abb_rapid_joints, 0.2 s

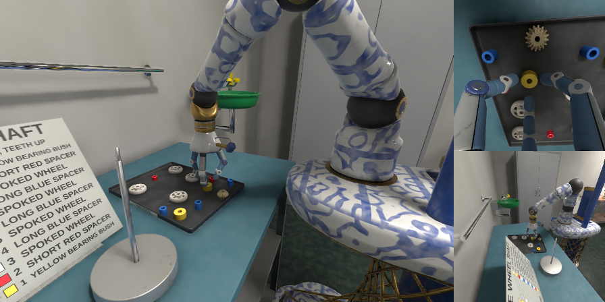R joints -61 50 -60 115 57 52 -82, 457 106 42, -1 0 -100, 64 77 -1, 40, tips 0 -28 146, 24 14 146, -24 14 147. Torso joints 536. Base. Camera 147 603 338, 42 -85 -34, -90 -44 1
MoveAbsJ [-60.6,49.5,-59.6,115.5,57.0,51.9,-81.6], vmax, fine, tool0;
g_MoveTo 40.0;
Set_thumb [0.0,-27.9,146.5];
Set_index [24.4,14.2,146.2];
Set_middle [-24.2,13.8,146.6];
Set_torso [535.7];
Set_base [0.0,0.0,0.0];

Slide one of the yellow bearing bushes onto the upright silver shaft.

MoveAbsJ [-60.1,50.0,-58.8,115.5,57.6,51.3,-81.9], vmax, fine, tool0;
g_MoveTo 39.9;
Set_index [24.7,14.4,146.3];
Set_middle [-24.3,14.2,146.5];
